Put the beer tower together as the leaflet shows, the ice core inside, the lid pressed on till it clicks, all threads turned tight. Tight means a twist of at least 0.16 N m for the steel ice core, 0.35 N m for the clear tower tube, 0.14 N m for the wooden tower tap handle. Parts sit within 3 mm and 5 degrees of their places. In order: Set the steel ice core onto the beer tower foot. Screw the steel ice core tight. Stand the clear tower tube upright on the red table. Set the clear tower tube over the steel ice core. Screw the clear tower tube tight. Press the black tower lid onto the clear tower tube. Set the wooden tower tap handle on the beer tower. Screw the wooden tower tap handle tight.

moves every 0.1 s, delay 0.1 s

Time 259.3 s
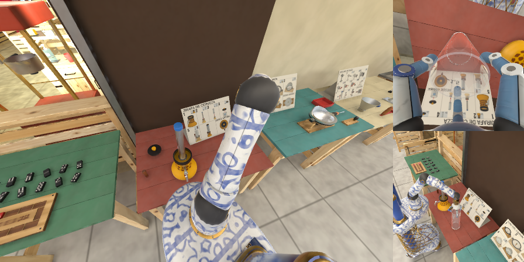C548 R566644384500600500400500498093t500447647i550526647m452525646e533542320

Rt500509500i476491498m524491497e480501509
Ri478492498m523491497e480502510
Rt500508500m522492498e480503510
Re480504511
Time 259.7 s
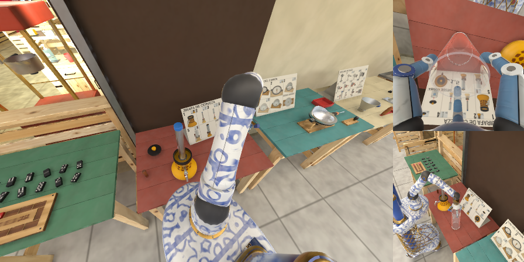C548 R566644384500600500400500499093t500447647i550526647m452525646e526543324

R499494500500499500500t500510500i476491498m524491497
R498485501500498500500t500511499i475491497m525490496
R492473502501496500500i474490497m526490496
R481463504501494500500t500512499m527489496
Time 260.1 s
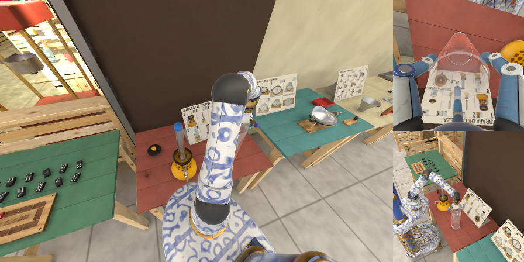C548 R565640384500600500400500497093t500447647i550526647m452525647e522542323

R469459506501492500500
R461459507502490500500t500511499m526490496
R456459508502489501500i475491497
R455460507503488502500t500510499m525491496
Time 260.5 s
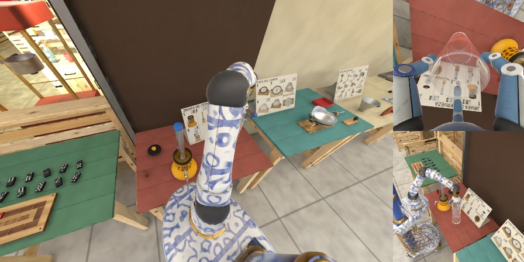C548 R552624387500600503401501485093t500447647i550526647m452525647e517537315

R454460506504486502500
R454461504504486501500i476491497
R453460503505485501500m524491497
R453461502505484501500t500509500i476492498m524492497
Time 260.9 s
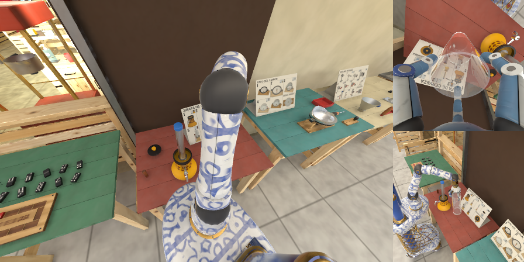C548 R533608390498600508406501466093t500447647i550526647m452525647e513533306

R453460501506484501500
R453460499507484501500
R453461498507484501500t500510499i475491497m525491496
R454461497507483501500t500512499i473490497m527490496
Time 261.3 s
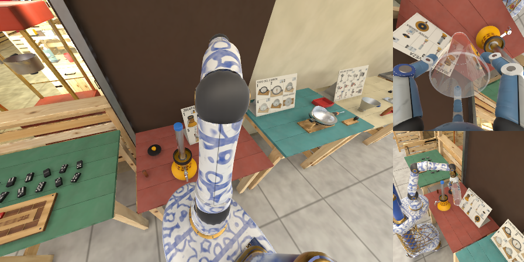C548 R514592390495599516416505446093t500447647i550526647m452525647e511531298

R454460496508483500500i472490496m528489495
R455460494509483499500m527489495
R455460492509484499500t500511499i473491497m526490496
R456460492508484499500i474491497
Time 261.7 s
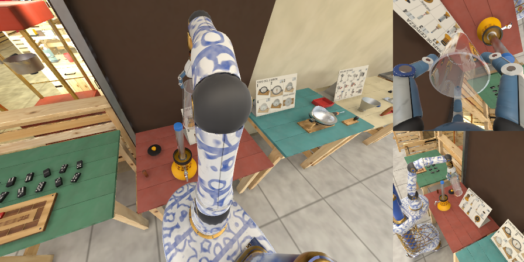C548 R494575389492596526432513428093t500447647i550526647m453525647e510530293

R458459490508485499500t500510499m525491496
R459458487508485499500
R463457481508486498500t500509499i475492497
R469456475508487498500
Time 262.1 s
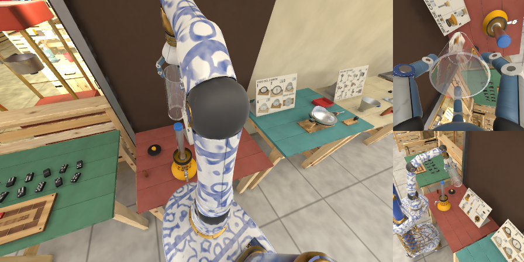C548 R477558385488593534450523417093t500447647i550526647m452525647e508530292

R479457467508488498500
R491460458507489498500m524491497
R504467452506490498500i476493498
R514473449505491498500
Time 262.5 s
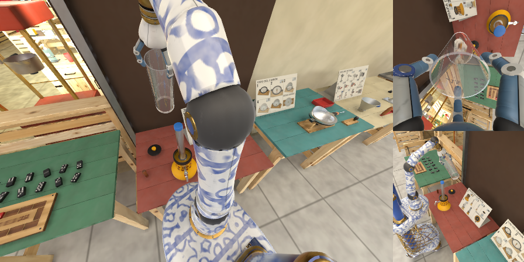C548 R469541371485590541465534413093t500447647i550526647m452525647e511529282

R522479447505492498500e527501458
R527484447504493498500t500508500m524492497
R531488448503495499500
R533491449502497499500
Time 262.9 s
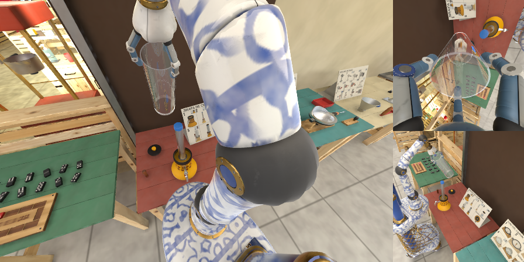C548 R478533349483587545476541412093t500447647i550526647m452525647e523530264

R531494454502498500500t500509499i474491497m525491496
R528497459t500511499i473490497m527490496
R522502469t500512499i471490496m528489495
R514508480t500511499i472490496
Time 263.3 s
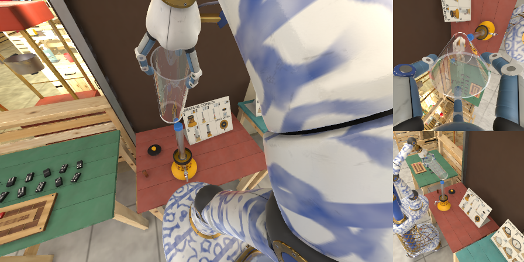C548 R490531331481586547478543413093t500447647i550526647m453526647e532536251

R507509491i473491497m527490496
R503505497t500510499i474491497m526490496
Ri474492497
Rt500509499m525491496
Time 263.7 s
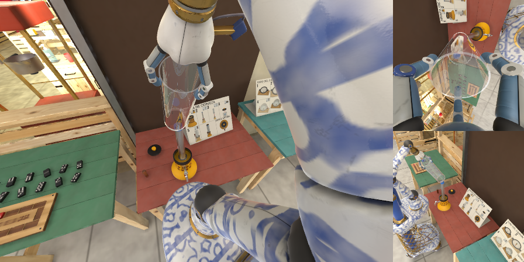C548 R493535327482587546478542412093t500448647i550527647m453526647e534537248

hold
hold
Ri475492497
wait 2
Rt500508499
Re508501504
Rm524491497e516501510
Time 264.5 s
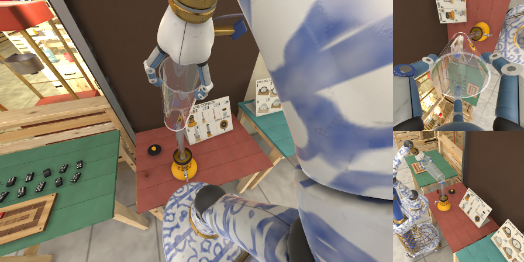C548 R493534327482587546478542412093t500447647i550527647m453526647e535537249

Re520501514
Re521502516
Re520502518
R501500499m524492497e519503517
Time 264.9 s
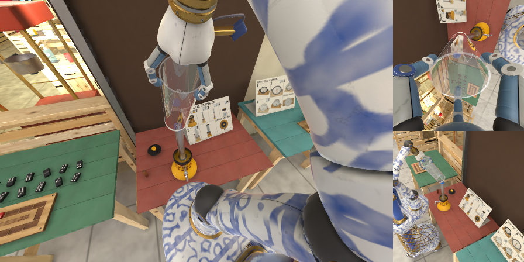C548 R493534327482587547478542412093t500447647i550527647m452526647e543538255

R502505496502500500500e518506507
R504513492503500501500i475493498
R504522491504501501500
R504529495e522515488
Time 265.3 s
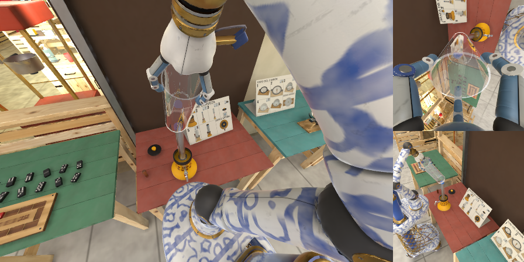C548 R494540325482585550477545414093t500448647i550527647m452526647e551541255

R498530508499500499500e512506501
R492528523495500498500
R487524533491500496500
R485521536489500495500
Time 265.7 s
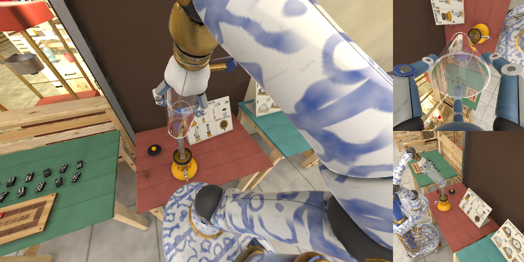C548 R491552332485589543478540411093t500448647i550527647m452526647e551540258

R486522534488500495500t500507500
R487527531489500496500
R489532527491500497500
R491535523493500497500t500509499i474492497m526491496
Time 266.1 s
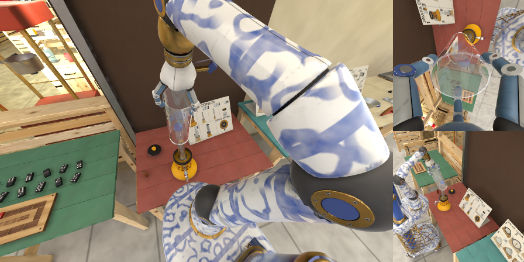C548 R486564345491596527481525405093t500447647i550527647m452526647e540534269

R494537519495500498500t500510499i472491496m527490496
R494540515495500498500t500511499m528490496
R494540515495500498500t500510499m527490496
R494539516494501497500t500509499i474492497m526491496
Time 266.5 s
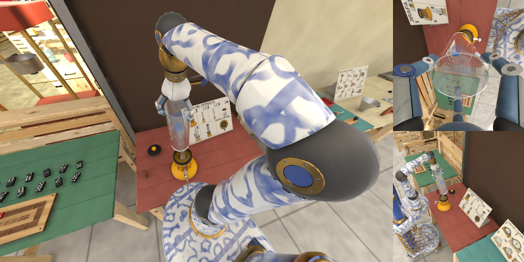C548 R484581352494598519482517403093t500448647i550527647m452526647e533531274

R494535516493501497500
R495531514493500498500t500508499i475492497m525492496
R496524510496500498500i475493497
R498517506498500499500
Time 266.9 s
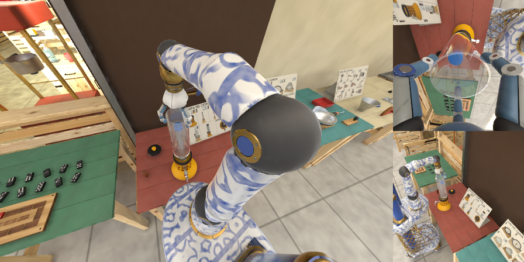C548 R482595357498600509482508402093t500448647i550527647m452526647e522529280

R499508502m524492497
R500502500500500500500t500507500i476493498
R501498500
R501498500500500500500m524493497
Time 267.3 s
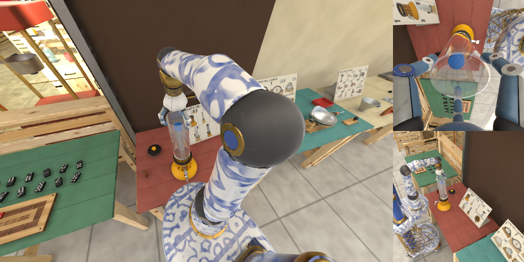C548 R482597357499600508482508402093t500447647i550527647m452526647e521529281

Rt500509499i474492497m526492496
R500499500t500510499i472491496m527491496
hold
Ri474492497
Rt500509499m526492496
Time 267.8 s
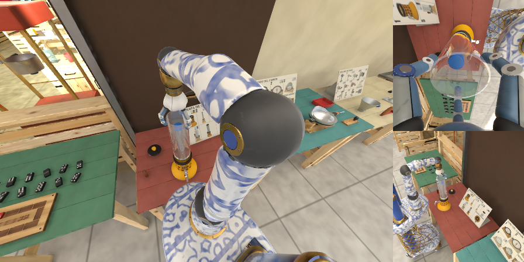C548 R482597358499600508482507402093t500448647i550527647m452526647e521529281

Rt500508499i475493497m525492496
Rm525492497
Rt500507500i476493498m524492497
R500499500499500500500
R498502501498500499500m523493497
R497505501498500498500t500508499i474492497m525492496
R498506497500500499500t500510499i472491496m527491496
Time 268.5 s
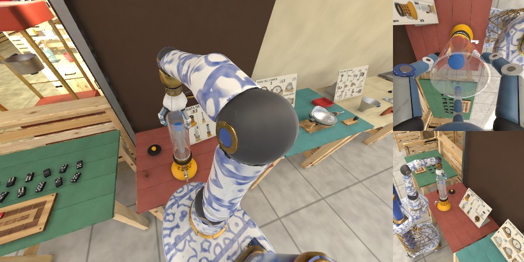C548 R481599358500600506482506402093t500447647i550527647m452526647e518529282

R500505493503500500500
R502503493i473492496
R501502497t500509499i474492497m526491496
R500501498t500508499i475493497m525492496
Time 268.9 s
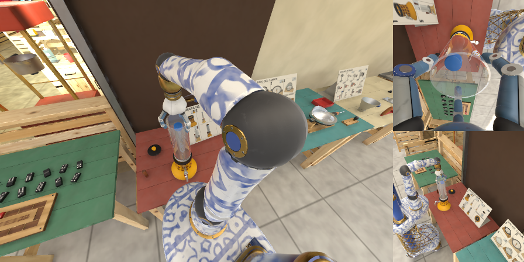C548 R481601356500600508482508402093t500448647i550527647m452526647e521529280

R501500496m525492497
R501499494t500507500i476493498m524492497
R501499495i476494498m524493497
R501499497t500506500i477494498m523493497
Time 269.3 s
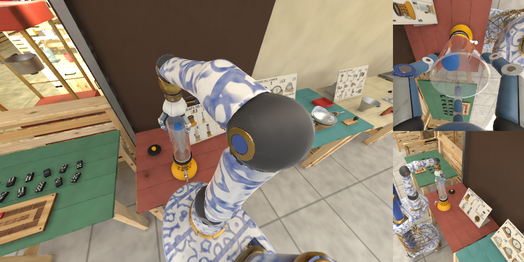C548 R481601354500600509482509402093t500447647i550527647m452526647e523529279

R501500498499500500500t500508500i474493497m525492497
R500501500t500509499i473492496m527491496
R500502501498500499500
R500501503
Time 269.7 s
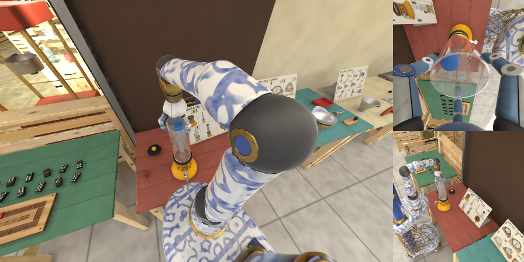C548 R481602354500600508482508402093t500448647i549527647m452526647e523529279

R499501504498500500500i474493497m526492497
R499502507497500500500t500507500i475493497m525492497
R498502510496500499500i476494498m524493497
R498501512496500499500t500506500
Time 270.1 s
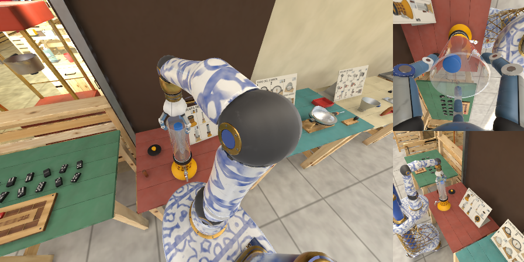C548 R481603357500600504482504402093t500447647i549527647m452526647e518529282

R498501512496500499500t500507500i475493497m525492497
R499502507t500508499i474492496m526492496
R499503503t500509499i473492496m527491496
hold
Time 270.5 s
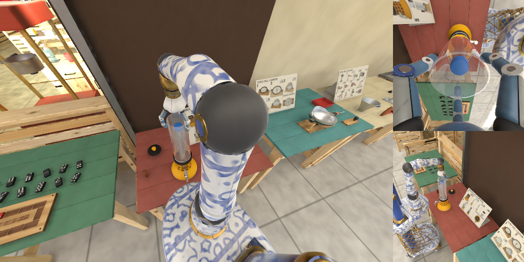C548 R480604360501600501482501402093t500447647i549527647m452526647e512529285

Ri475493497m526492496
Rt500508500i476494498m525493497
Rt500507500i477494498m524494497
R500501499500503499500t500506500i478495498m523494497
R500501499500520499500t500507500i476494498m524494497
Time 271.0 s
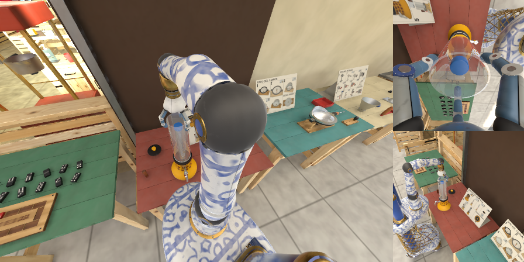C548 R480604360501600501482501402093t500447647i549526647m452525647e512529286

R500501500499541499500t500508500m525493497
R499501500499553500500i475493497
R499501500499556499500t500509500i474493497m526492497
R499501500499556499500i473493497
